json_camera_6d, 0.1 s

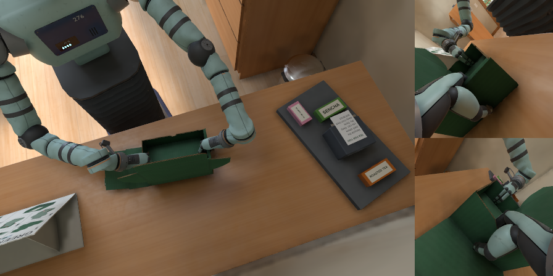R -224 94 1001, 15 32 93, 97 -23 -8, 0, tips 13 29 103, 19 39 105, 4 33 102. L 1 43 1011, -9 37 93, 97 -17 16, 4, tips 9 -30 103, 16 -46 105, 3 -47 104. Base. Camera 983, -3 -34 -94
{"right": {"position": [-0.224, 0.094, 1.001], "rotation": [-0.191, -0.918, 0.347, 0.970, -0.231, -0.080], "gripper": 0.000, "thumb": [0.013, 0.029, 0.103], "index": [0.019, 0.039, 0.105], "middle": [0.004, 0.033, 0.102]}, "left": {"position": [0.001, 0.043, 1.011], "rotation": [-0.212, -0.915, 0.344, 0.973, -0.166, 0.159], "gripper": 0.004, "thumb": [0.009, -0.030, 0.103], "index": [0.016, -0.046, 0.105], "middle": [0.003, -0.047, 0.104]}, "base": [0.000, 0.000, 0.000]}

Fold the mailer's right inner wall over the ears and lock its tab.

{"right": {"position": [-0.224, 0.091, 0.994], "rotation": [-0.193, -0.918, 0.346, 0.969, -0.234, -0.082], "gripper": 0.000, "thumb": [0.013, 0.028, 0.103], "index": [0.019, 0.040, 0.105], "middle": [0.004, 0.034, 0.102]}, "left": {"position": [0.001, 0.044, 1.013], "rotation": [-0.211, -0.916, 0.341, 0.973, -0.165, 0.159], "gripper": 0.000, "thumb": [0.011, -0.044, 0.099], "index": [0.016, -0.034, 0.099], "middle": [0.004, -0.043, 0.102]}, "base": [0.000, 0.000, 0.000]}
